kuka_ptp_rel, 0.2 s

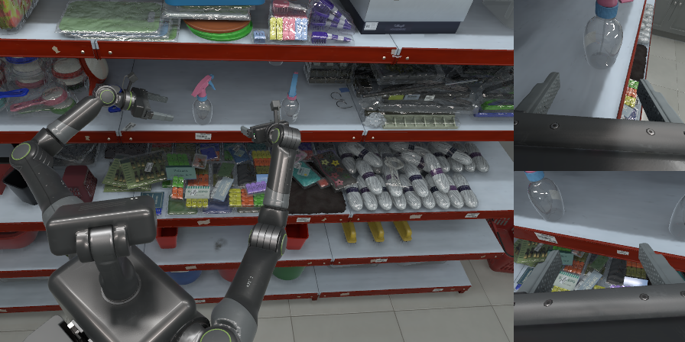R joints 82 -8 55 42 -77 156, 707 173 1311, 39 77 -50, 89 -45 0, 94. L joints 20 85 90 116 -51 149, 586 485 1276, 78 -46 -42, -50 -86 0, 94. Torso joints 786. Camera -98 -420 2168, 55 40 -73, 64 -76 7

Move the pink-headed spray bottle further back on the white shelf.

R: PTP_REL {A1 0.04, A2 0.03, A3 -0.18, A4 0.06, A5 0.09, A6 -0.08}
L: PTP_REL {A1 -1.91, A2 2.07, A3 0.09, A4 3.15, A5 1.35, A6 -1.67}
